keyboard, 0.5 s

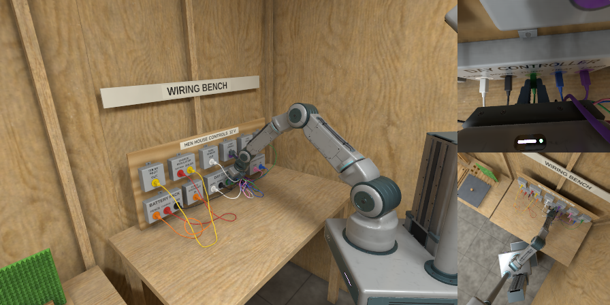R -18 581 1272, -40 82 40, 70 0 71, 12. Base. Camera 658, -2 31 95, 100 5 0

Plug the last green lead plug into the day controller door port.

> d2 s1 z19
